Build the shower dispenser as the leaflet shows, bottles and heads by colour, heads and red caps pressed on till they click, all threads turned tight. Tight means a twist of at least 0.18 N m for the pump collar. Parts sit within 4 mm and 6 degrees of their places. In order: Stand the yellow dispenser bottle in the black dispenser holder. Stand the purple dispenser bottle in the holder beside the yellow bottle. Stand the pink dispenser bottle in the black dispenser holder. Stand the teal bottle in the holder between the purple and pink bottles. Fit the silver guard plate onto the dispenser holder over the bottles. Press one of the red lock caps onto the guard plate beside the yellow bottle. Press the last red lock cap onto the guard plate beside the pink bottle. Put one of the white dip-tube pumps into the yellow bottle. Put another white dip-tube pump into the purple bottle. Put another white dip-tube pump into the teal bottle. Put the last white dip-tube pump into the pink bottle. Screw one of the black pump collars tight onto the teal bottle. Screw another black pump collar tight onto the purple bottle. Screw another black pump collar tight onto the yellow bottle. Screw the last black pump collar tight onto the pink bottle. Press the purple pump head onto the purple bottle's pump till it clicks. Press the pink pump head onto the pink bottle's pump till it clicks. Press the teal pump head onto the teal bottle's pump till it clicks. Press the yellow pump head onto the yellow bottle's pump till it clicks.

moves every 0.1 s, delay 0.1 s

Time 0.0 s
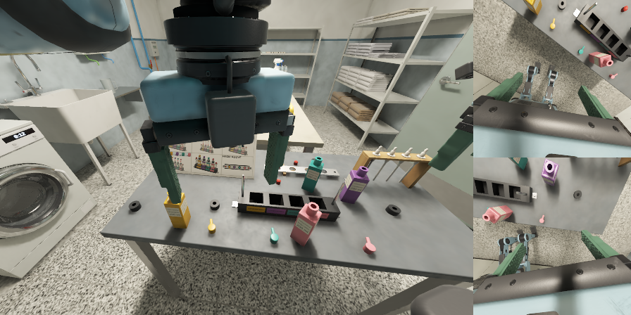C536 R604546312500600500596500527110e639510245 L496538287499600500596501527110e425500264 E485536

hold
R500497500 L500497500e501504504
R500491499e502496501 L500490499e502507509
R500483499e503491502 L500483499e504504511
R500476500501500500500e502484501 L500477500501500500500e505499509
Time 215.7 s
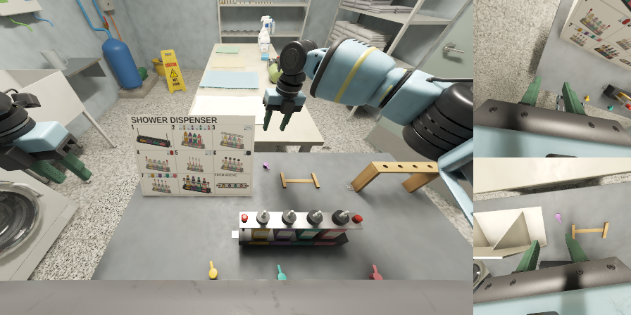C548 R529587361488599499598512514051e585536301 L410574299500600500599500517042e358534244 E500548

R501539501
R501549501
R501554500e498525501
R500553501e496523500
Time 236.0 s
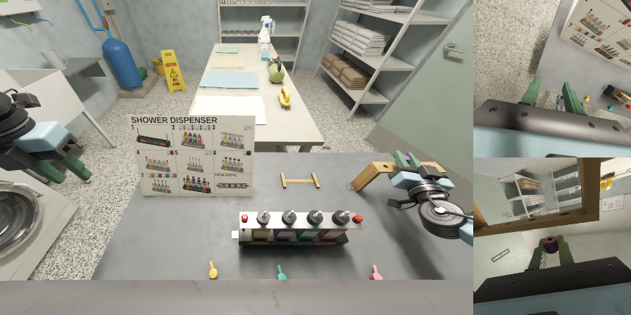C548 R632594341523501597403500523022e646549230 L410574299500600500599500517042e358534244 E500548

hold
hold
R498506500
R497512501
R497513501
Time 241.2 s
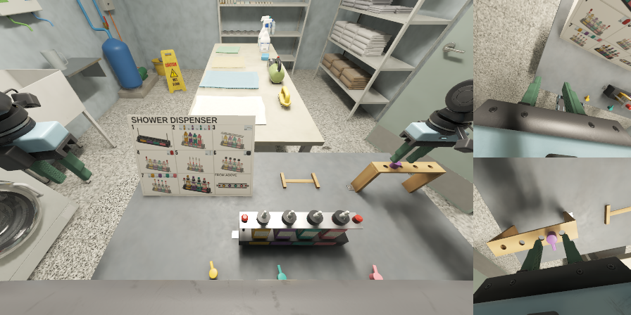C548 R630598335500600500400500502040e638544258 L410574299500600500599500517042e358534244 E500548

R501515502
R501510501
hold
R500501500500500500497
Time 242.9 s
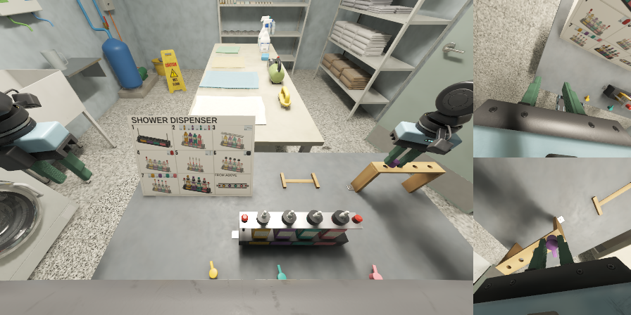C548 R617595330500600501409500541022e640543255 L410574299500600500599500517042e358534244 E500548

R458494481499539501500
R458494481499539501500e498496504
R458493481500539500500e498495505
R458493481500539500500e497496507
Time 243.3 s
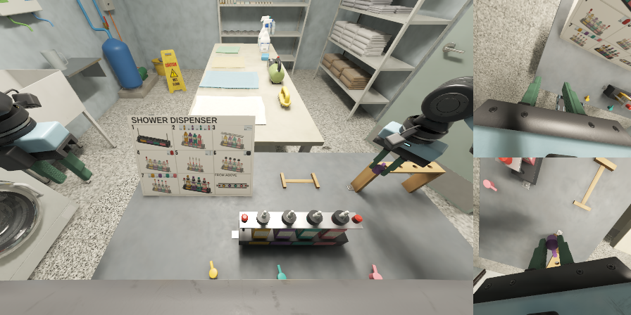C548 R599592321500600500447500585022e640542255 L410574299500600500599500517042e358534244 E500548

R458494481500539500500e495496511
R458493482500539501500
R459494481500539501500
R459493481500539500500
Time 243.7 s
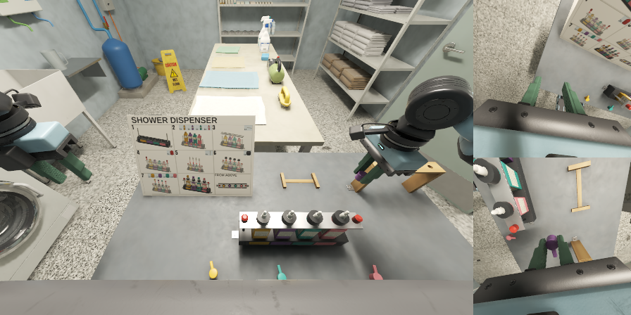C548 R581589312500600501503499600022e637540260 L410574299500600500599500517042e358534244 E500548

R458494482500539500500
R458494482500539501500
R458493481500539501500e481490525
R459494481500539501500e478489526
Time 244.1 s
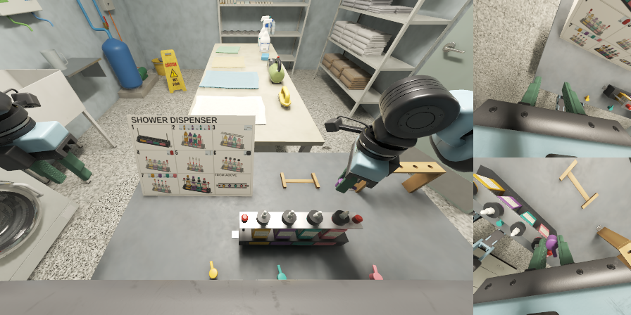C548 R562586303501600501558499581022e631539269 L410574299500600500599500517042e358534244 E500548

R459495482500539501500e475489527
R459496482500539501500
R459496482500538501500
R465501484500533500500
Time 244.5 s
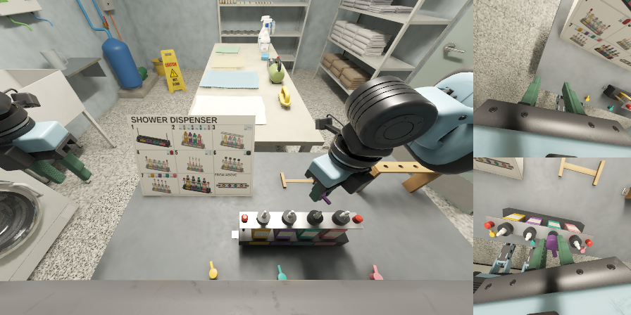C548 R544584295500600500593500536022e620533281 L410573299500600500599500517042e358534244 E500548

R474507488500525500500
R485510494500515501500
R495511497500506501500
R499507499
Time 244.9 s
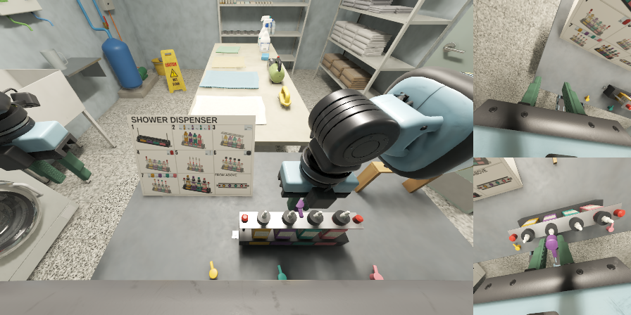C548 R533586289500600500600500499022e610532289 L410574299500600500599500517042e359534244 E500548

R500502500
hold
hold
hold
R500506500
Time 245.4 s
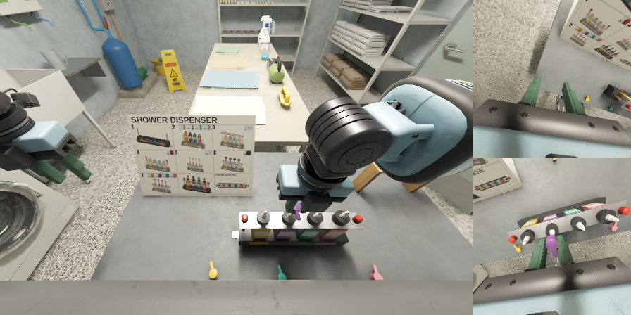C548 R532587289500600500600500498022e610533289 L410573299500600500599500517042e358534244 E500548

R500511500
R500511501
R501508501
R501504500
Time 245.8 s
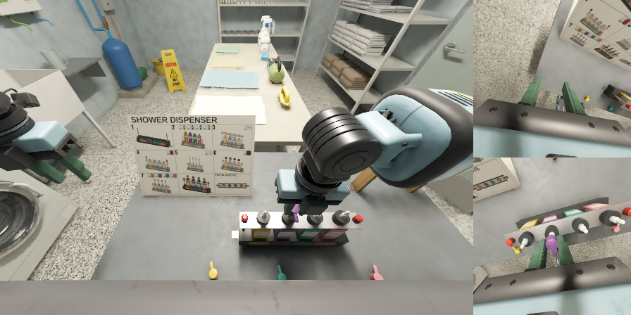C548 R532591289500600500600500498022e610535289 L410573299500600500599500517042e358534244 E500548

hold
hold
R500509500e500500500
R500514500e498505501
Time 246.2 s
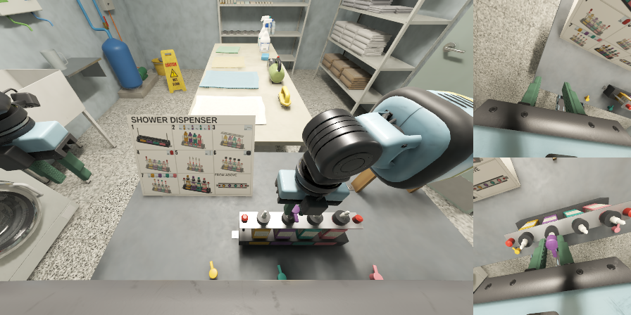C548 R532592289500600500600500497022e610536289 L410574299500600500599500517042e358534244 E500548

R500516499e500507501
R500519500e501510501
R500516500e500509501
hold
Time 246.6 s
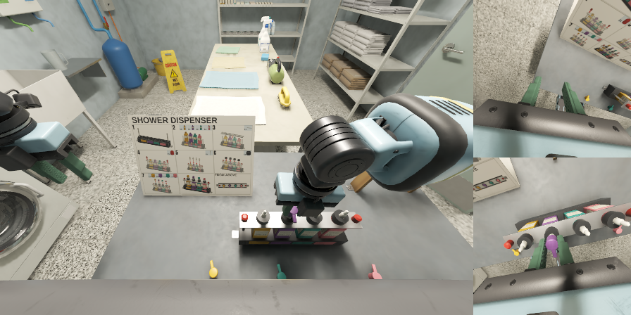C548 R532594290500600501600500497022e610536290 L410574300500600500599500517042e358534244 E500548

hold
hold
R501509499
R500504499
R500501499
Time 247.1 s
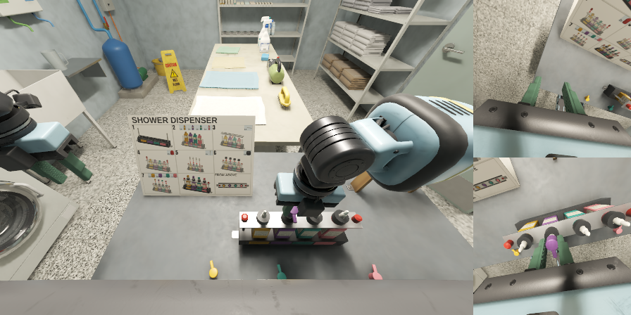C548 R532594290500600501600500497022e610536290 L410574299500600500599500517042e358534244 E500548

R500498500
hold
R500498500
hold
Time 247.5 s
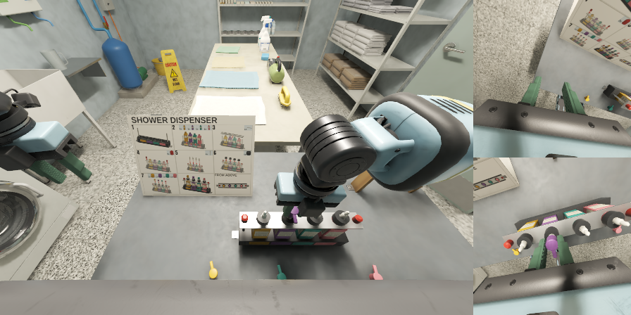C548 R532594289500600500600500498022e610536290 L410574299500600500599500517042e358534244 E500548

hold
R500498500500500500517
hold
hold
hold
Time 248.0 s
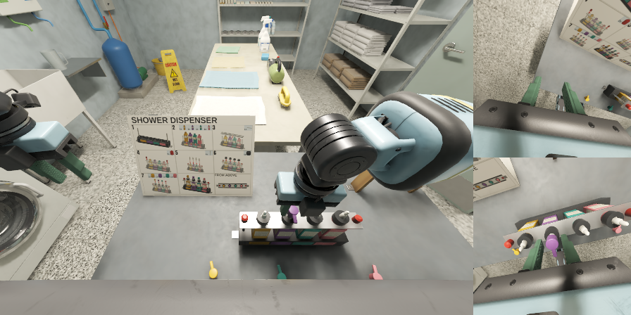C548 R532593289500600500600500498039e610536290 L410574299500600500599500517042e358534244 E500548

R500496500
R501486499
R509479500500501500500
R524478502500502500503
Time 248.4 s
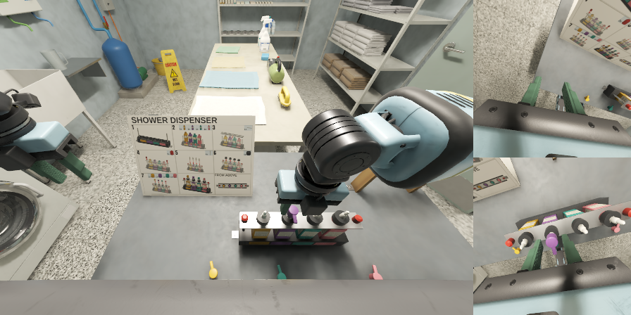C548 R533590289500600500600500498039e610534289 L410574299500600500599500517042e358534244 E500548

R540484503500504500506
R551494504500505500500
R556501503499505500504
R558503502499505500500
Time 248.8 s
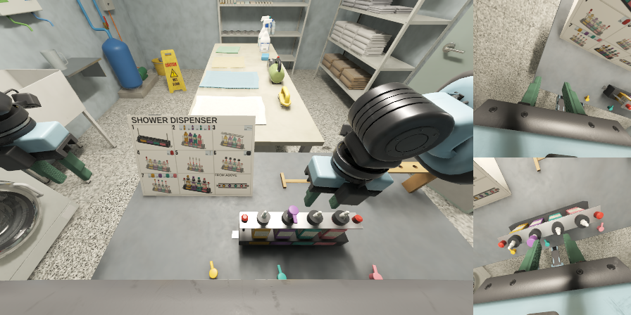C548 R548584291500600500600500492045e625533277 L410574299500600500599500517042e358534244 E500548

R558505501500506500500e535508444
R557506501500506499500
R553510500500505499500
R548517499500505499500
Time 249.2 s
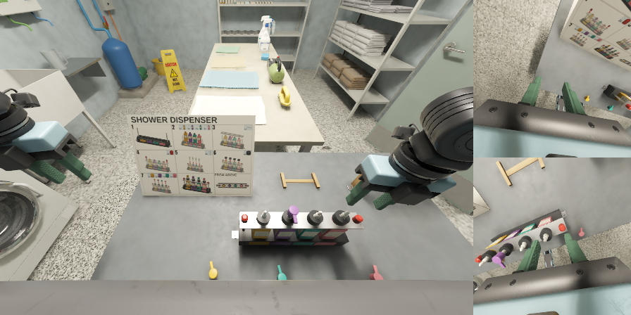C548 R574585292499600500599501484049e640538253 L410573299500600500599500517042e358534244 E500548

R539521499500504500500
R529521499500503500500
R519518500
R508514500
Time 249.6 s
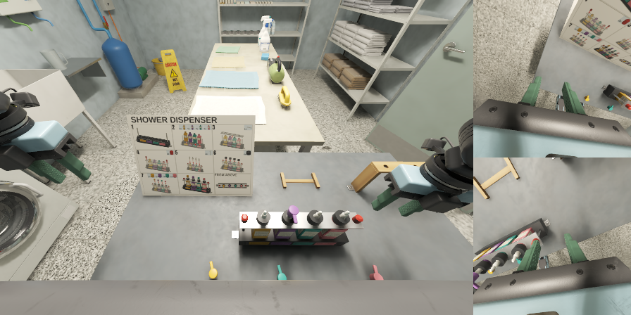C548 R591593292499600500598501478049e645542236 L410573299500600500599500517042e358534244 E500548

R502509500
hold
hold
hold
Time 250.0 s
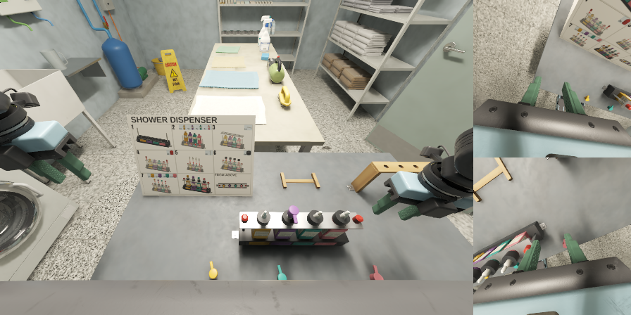C548 R594597292500600500597500478049e646543234 L410573299500600500599500517042e358534244 E500548

B496500500
B484500500
B468499500
B455499500
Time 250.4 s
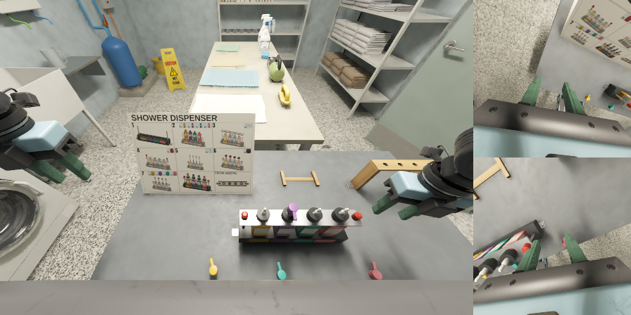C549 R594598291500600499597500478049e646543234 L410574299500600499599500517042e358534244 E500548

B449499500
B451500500
B459500500
B474500500
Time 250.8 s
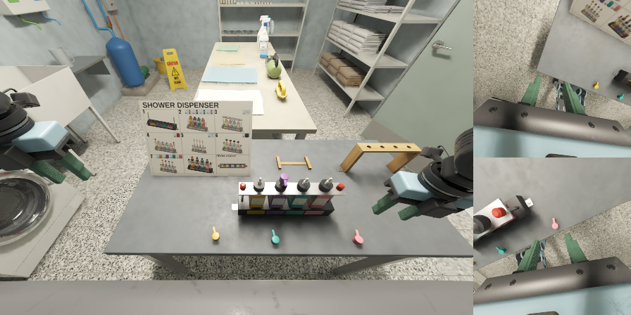C548 R594597292500600500597500478049e646543238 L410573299500600500599500517042e358534247 E500548

hold
hold
R500502505
hold
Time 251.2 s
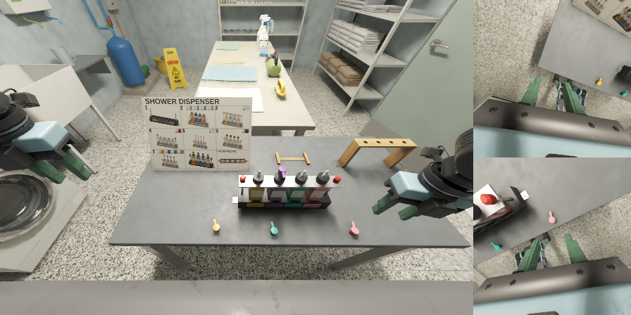C549 R594597292500600500597500478049e646543234 L410573299500600500599500517042e358534243 E500548

hold
hold
hold
hold
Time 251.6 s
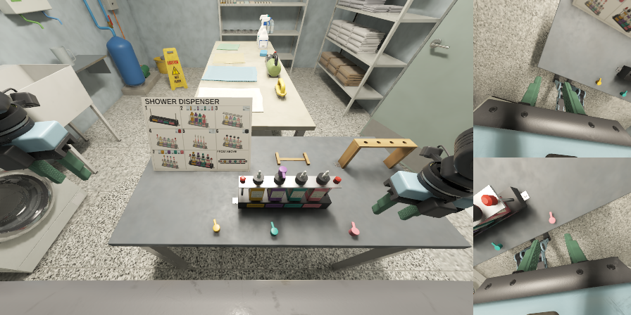C548 R594597292500600500597500478049e646543235 L410573299500600500599500517042e358534244 E500548

hold
hold
R500508500
R500518500
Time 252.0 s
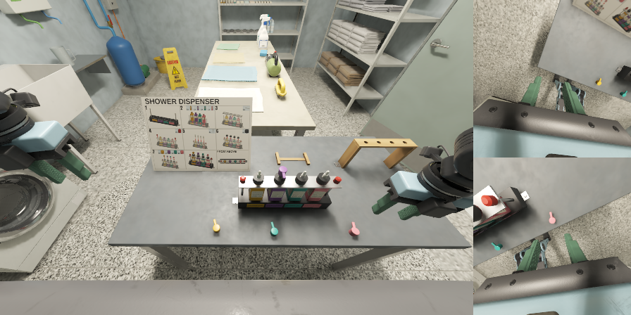C548 R594598292500600500597500478049e646543235 L410573299500600500599500517042e358534244 E500548

R500529500
R500537500
R500540500
R500538500
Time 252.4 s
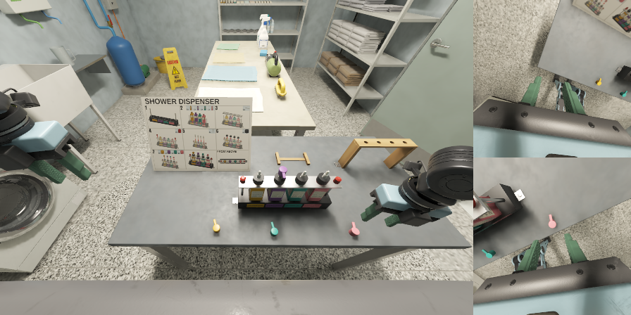C548 R594612292500600500597500478049e646545235 L410573299500600500599500517042e358534244 E500548

R500533500
R500526500
R500517500
R500511500
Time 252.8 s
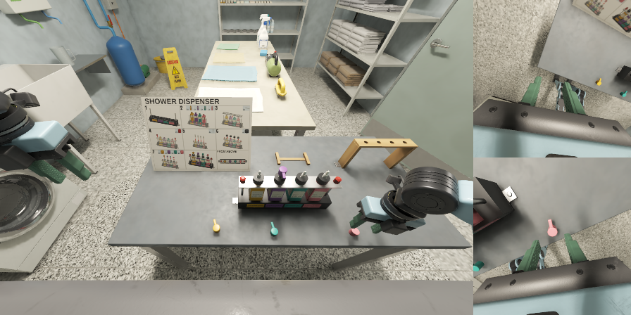C548 R594625292500600500597500478049e645548238 L410573299500600500599500517042e358534244 E500548

hold
R500501500500500499500
hold
hold
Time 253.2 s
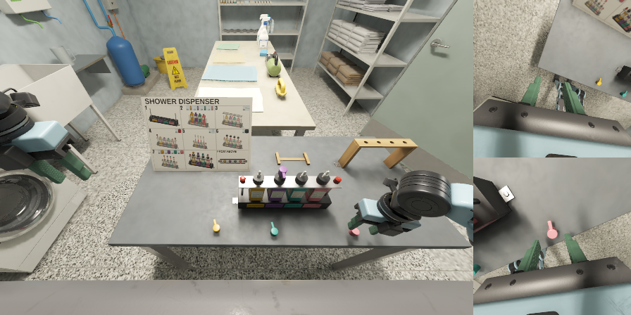C548 R593627292500600500597500478049e645548239 L410573299500600500599500517042e358534244 E500548

hold
R501508501500500500497
R501516502
R501520502500499500492
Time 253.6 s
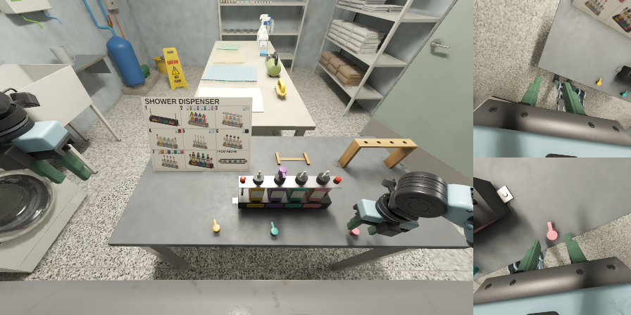C548 R594629292500600500597500478046e645549239 L410573299500600500599500517042e358534244 E500548

R502520501500499500492
R501516501
R500510501
R500505500
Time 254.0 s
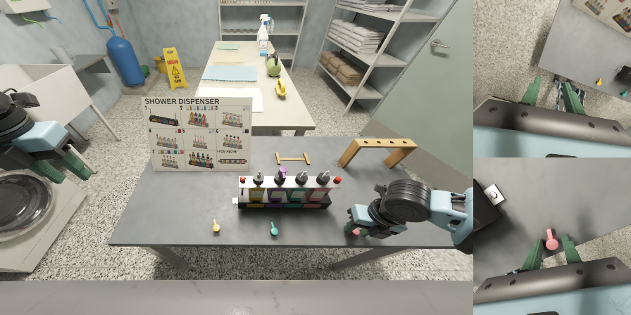C548 R594637293500600499598500479038e644551242 L410573299500600500599500517042e358534244 E500548

hold
hold
R500500500501499500463
hold
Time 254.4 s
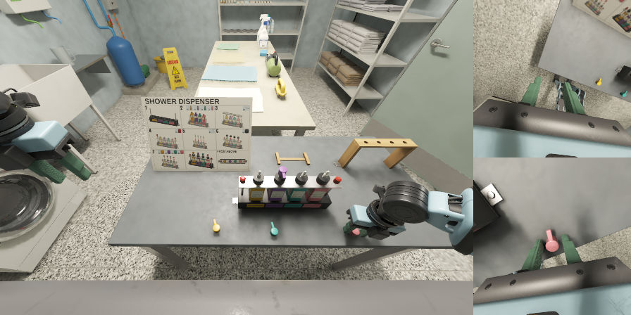C548 R594638292500600500598500479037e644552242 L410573299500600500599500517042e358534244 E500548

R500500500500500500500
hold
hold
hold
R500490501500498500500
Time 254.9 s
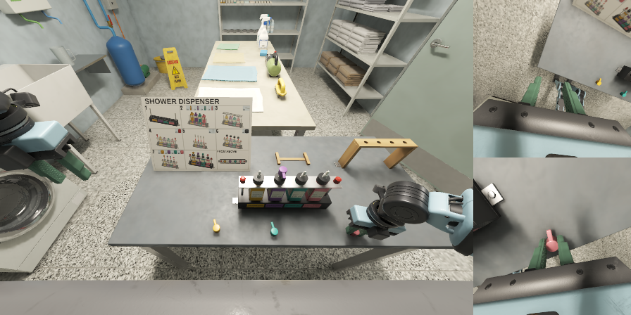C548 R594638292500600500598500479022e644551242 L410573299500600500599500517042e358534244 E500548

R498480502500494500500
R494473504500482500500e501491500
R491471508499470500500e499491507
R489471511499463500500
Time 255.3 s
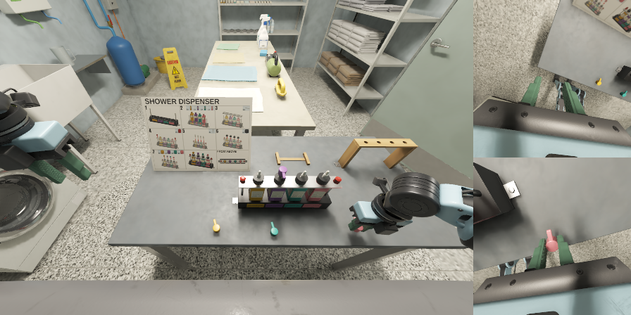C548 R592629294500600501600500499022e644549241 L410573299500600500599500517042e358534244 E500548

R487473511499460500500
R487473511500458500500
R487474512500457500500
R487474512500457500500
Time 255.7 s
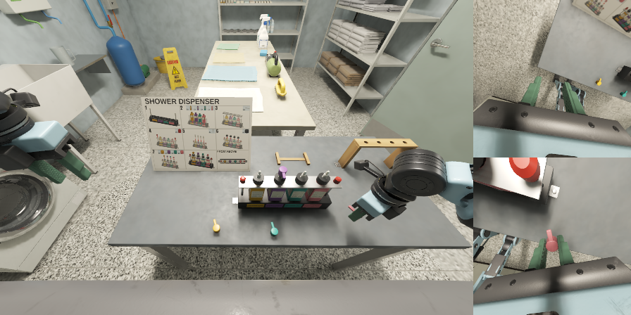C548 R587616299500600500582500557022e643547246 L410573299500600500599500517042e358534244 E500548

R487474512499458500500e495491516
R487473512500458500500e493490517
R487473512500457500500e493491516
R487474511500457500500e493491516
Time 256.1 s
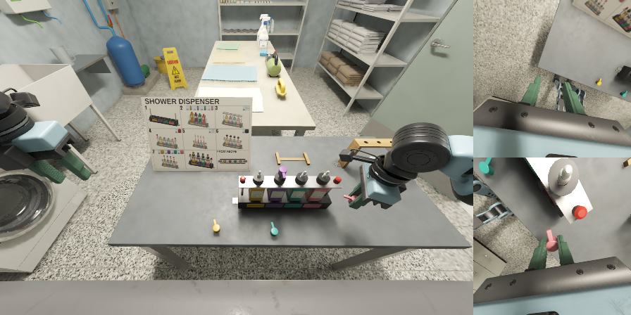C548 R581605304500600500531500595022e640544253 L410573299500600500599500517042e358534244 E500548

R487474512500458500500
R488474511499458500500
R487473512500457500500
R487477512500458500500
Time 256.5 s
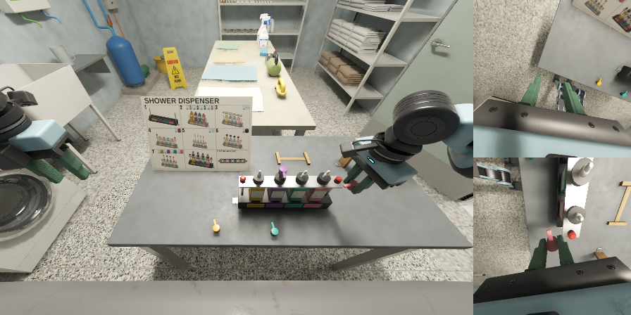C548 R575592309500600500467500594022e637539260 L410573299500600500599500517042e358534244 E500548

R487479512500458500500e489489516
R487484512500457500500
R487489512500458500500
R488495510500461500500
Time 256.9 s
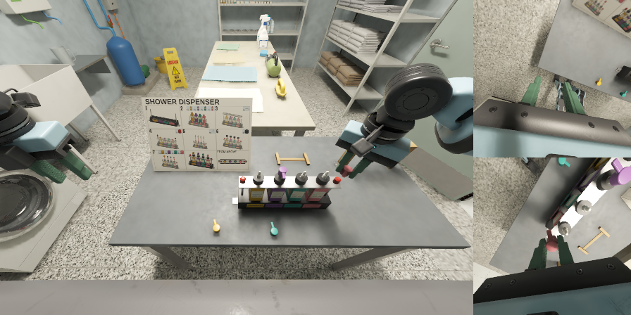C548 R570585315500600500417500555022e632536268 L410574299500600500599500517042e358534244 E500548

R490497510500464500500
R492503508500470500500e493498509
R493507506500477500500e495501507
R496509503500487500500e496504505
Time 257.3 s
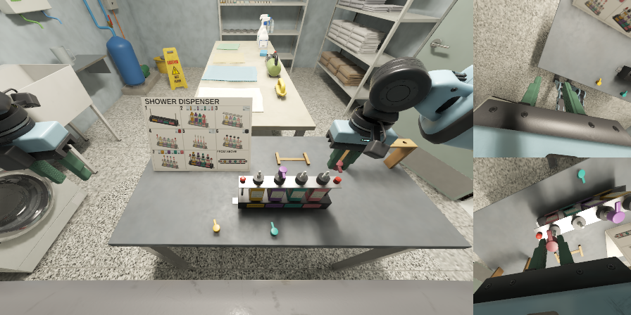C548 R565585318500600500400500509022e628536273 L410573299500600500599500517042e358534244 E500548

R499509501500495500500e498503502
R500506501
hold
hold
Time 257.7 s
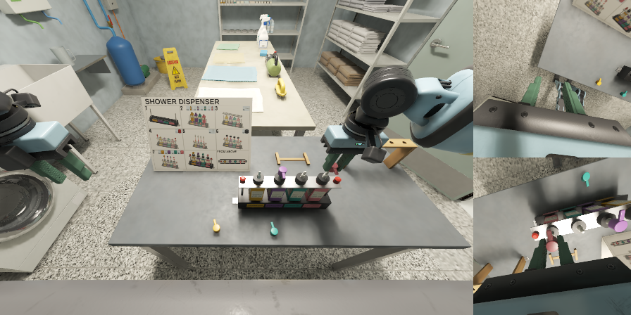C548 R564588319500600500400500500022e627537274 L410574299500600500599500517042e358534244 E500548

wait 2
R501505501
R501511503
R500512503
R500508501
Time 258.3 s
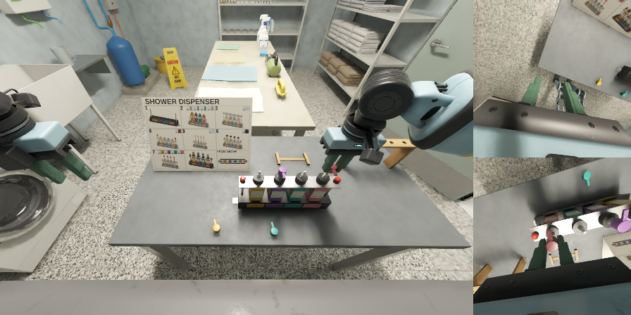C548 R565590320500600500400500501022e627538274 L410574299500600500599500517042e358534244 E500548

R500504500
hold
hold
hold
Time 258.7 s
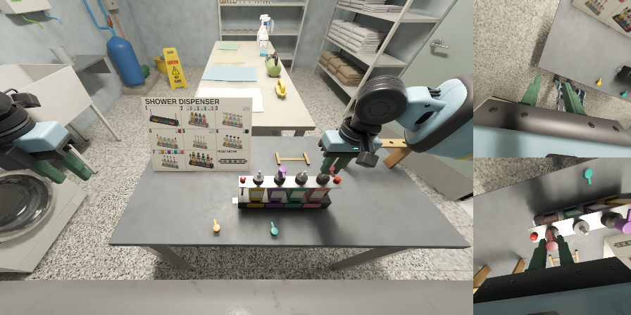C548 R565592320500600500400500501022e627539274 L410574299500600500599500517042e358534244 E500548

R500508500
R500513500
R500516500
R500518500
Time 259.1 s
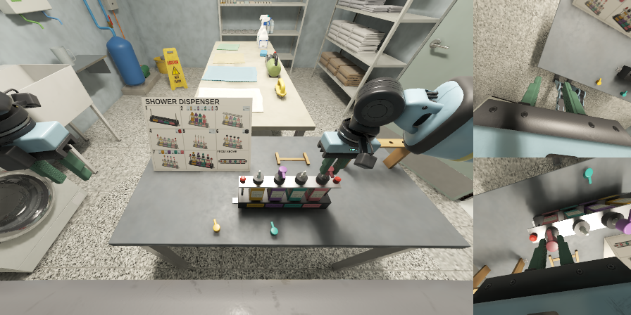C548 R565593320500600501400500501022e628540275 L410574299500600500599500517042e358534244 E500548

R500518500
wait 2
R501509500
R501504500
R500500500
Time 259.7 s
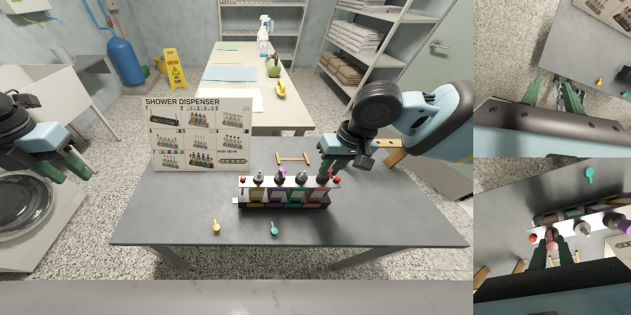C548 R565594320500600501400500501022e628540275 L410574299500600500599500517042e359534244 E500548

R500498500
R500497500
hold
hold
R500498500500500500517
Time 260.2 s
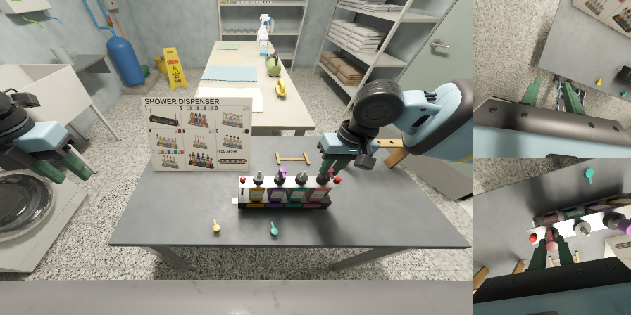C548 R565594320500600500400500500022e627540274 L410574299500600500599500517042e358534244 E500548

hold
R500499499
hold
R500495500
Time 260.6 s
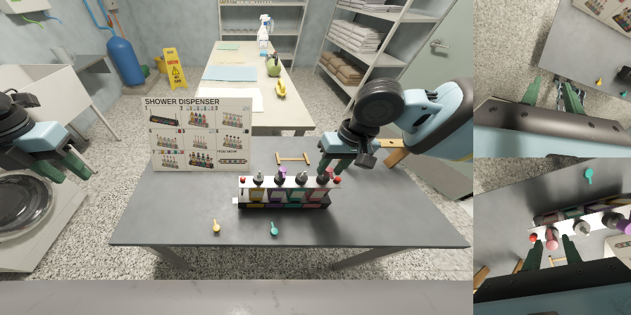C548 R565593320500600500400500500039e627540274 L410574299500600500599500517042e358534244 E500548

R500486500
R497479497500507500500
R491477493500520500500e496487503
R486482490501531500503e495487504
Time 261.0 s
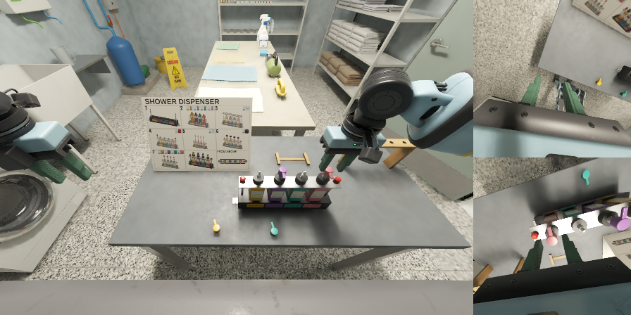C548 R564588319500600500400500505039e627538274 L410574299500600500599500517042e358534244 E500548

R484492487500539500500e496493504
R482500485500542500500e494495506
R482502486500543500500
R482503486500544500504
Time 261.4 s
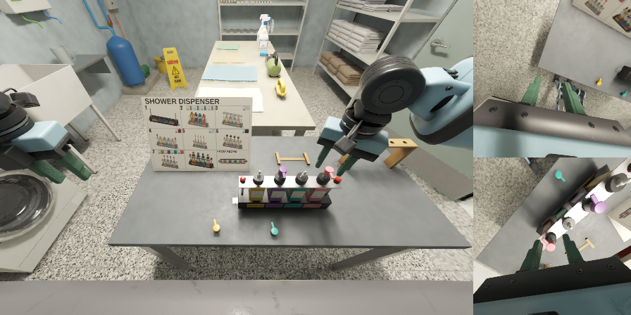C548 R557583314500600500417500556042e625534276 L410573299500600500599500517042e358534244 E500548

R481504486500544500500
R481506485500544501500e492495507
R482508486500544501500
R482510486500544500503
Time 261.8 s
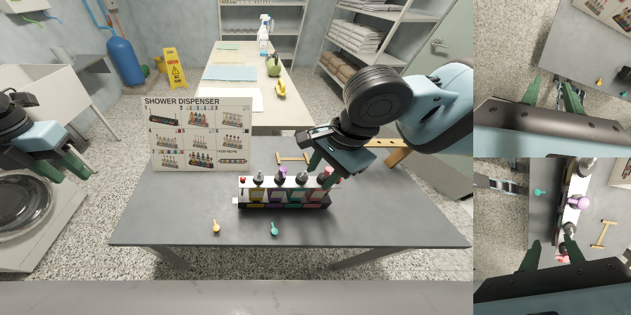C548 R549585307500600500470500595046e622532279 L410573299500600500599500517042e358534244 E500548

R482515485500544500500
R482517486501543500500
R482519486500543500500e489503511
R482520486500544501500e487503511
